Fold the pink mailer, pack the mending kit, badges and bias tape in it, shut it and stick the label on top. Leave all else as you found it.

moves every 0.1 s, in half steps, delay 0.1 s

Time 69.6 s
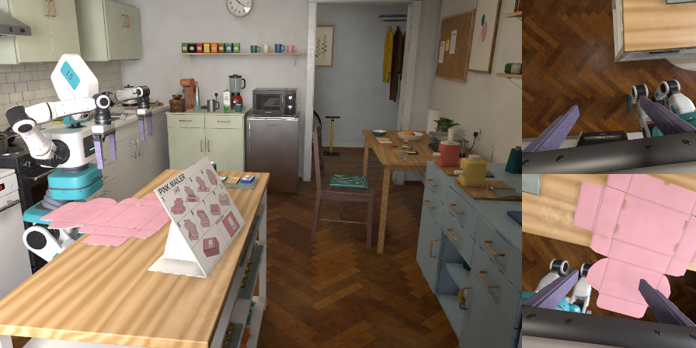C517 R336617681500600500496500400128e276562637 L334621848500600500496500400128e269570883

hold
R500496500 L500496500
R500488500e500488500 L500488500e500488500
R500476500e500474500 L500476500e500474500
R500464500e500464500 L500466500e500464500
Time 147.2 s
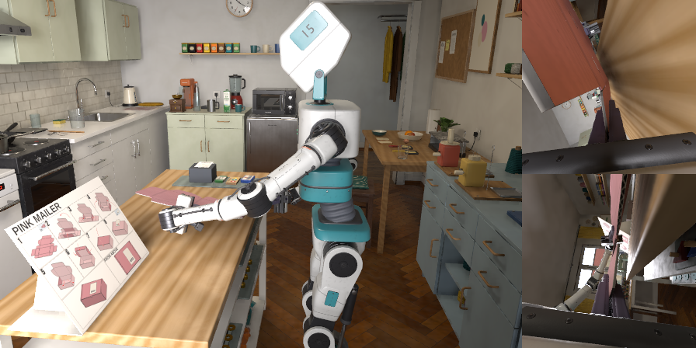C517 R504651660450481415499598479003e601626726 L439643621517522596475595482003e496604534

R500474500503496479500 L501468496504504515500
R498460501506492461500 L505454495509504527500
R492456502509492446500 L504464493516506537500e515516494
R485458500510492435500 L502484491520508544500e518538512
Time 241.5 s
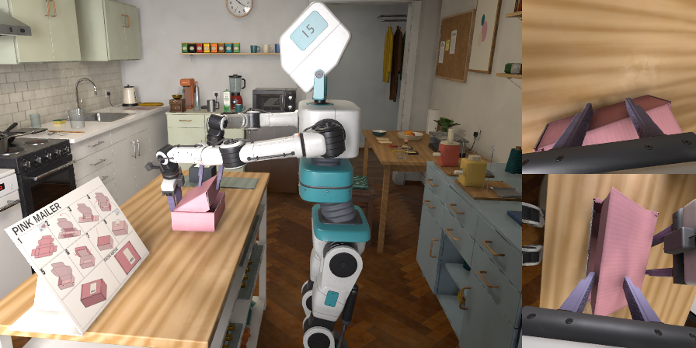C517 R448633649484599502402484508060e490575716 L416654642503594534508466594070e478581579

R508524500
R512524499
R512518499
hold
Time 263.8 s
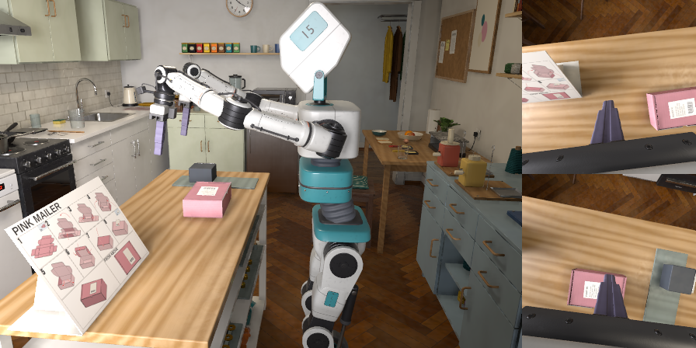C517 R418585684483598501508500600000e490555711 L411586599483598501508500600000e481545558

B499500501
B496500508
B490500519
B483500531
R501498496 L503498495 B477499542
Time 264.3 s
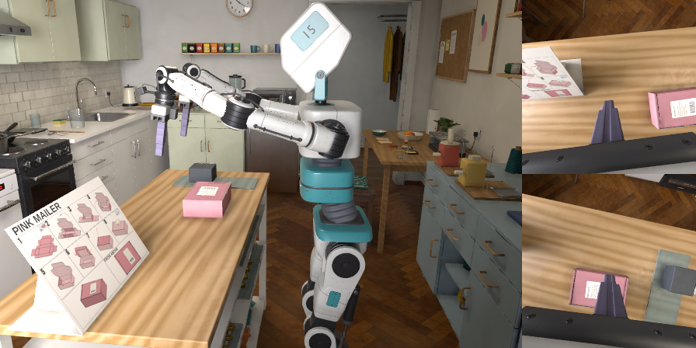C517 R419586678483599500504500600000e490555707 L415586593483599501504500600000e489545553

B472498551
L502500498 B467498559
R502498500 B463498566
B461498572
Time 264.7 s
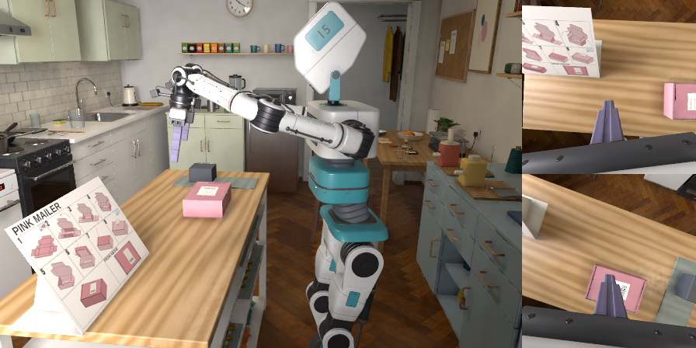C517 R424586656483599498490500599000e490555695 L433586571483598498490500599000e509545542

R502498498 B460497575
B459497575
B459497574
L502498500 B461497572
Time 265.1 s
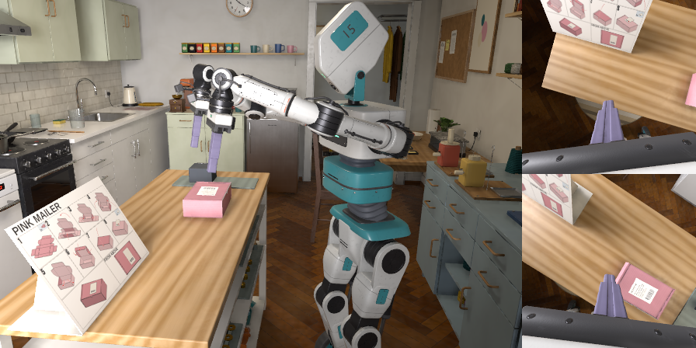C517 R441586622484599495468500595000e496555675 L468586541483598495467500594000e549545531

B464498568
B467498561
L497502501 B471498553
R497500503 L497500503 B476499544
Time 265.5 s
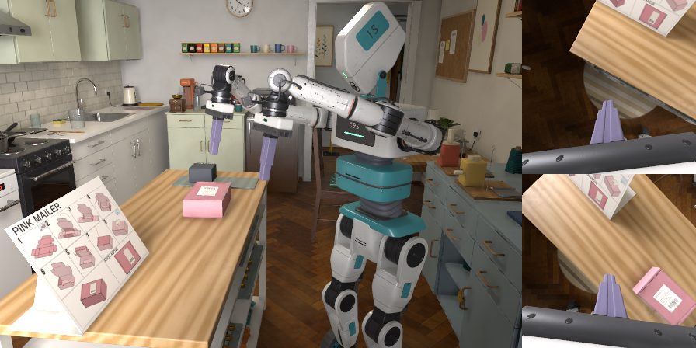C517 R464586593485599491447500585000e506555656 L510586521485598491446499584000e594545529

L497500503 B482500534
L497502501 B488500522
R497502501 L497502501 B495500511
L495502502 B502500506
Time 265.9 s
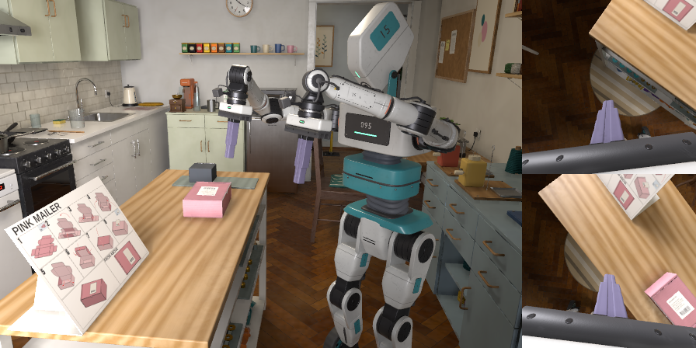C517 R475585584486598490439500580000e510555651 L526586516486598490439500579000e606545531

R496502503 B509500512
L499502497 B516500524
R501502494 B523501536
L503502495 B530501546
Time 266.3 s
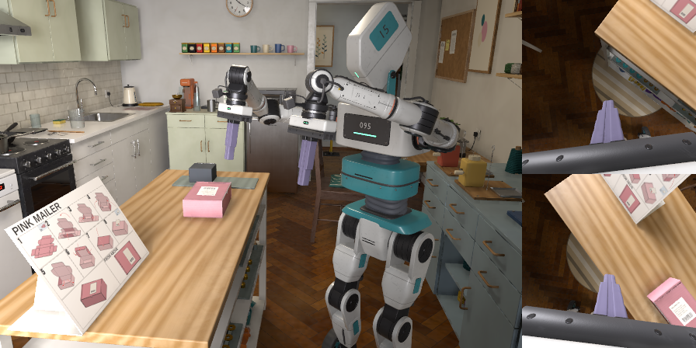C517 R474585576487598489436500577000e506555645 L529586510487598489436500577000e608545529

B536502554
R499500497 B540502562
L501500498 B544503568
B547503572
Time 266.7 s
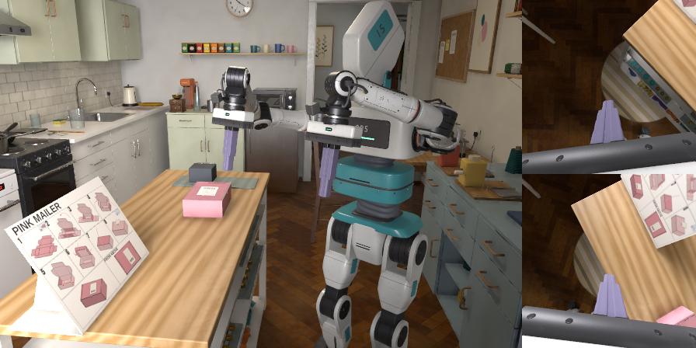C517 R476586542489599487424500565000e497555615 L541586486489598487424500565000e616545517

R501500499 B550504575
B550504576
B549503575
B547503572
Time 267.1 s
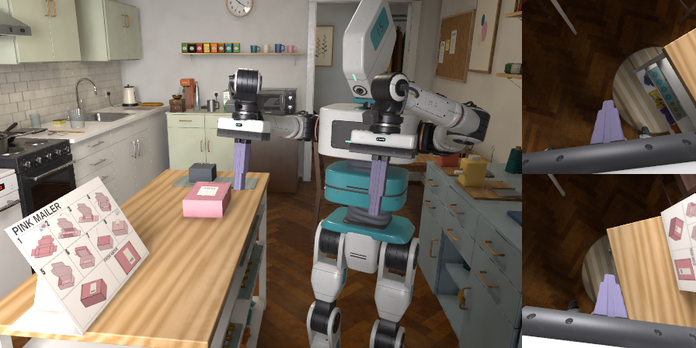C517 R491586489493599485410500544000e492555560 L568586452492598484410500543000e634545500

B545503568
B541503562
B535502554
B529501545
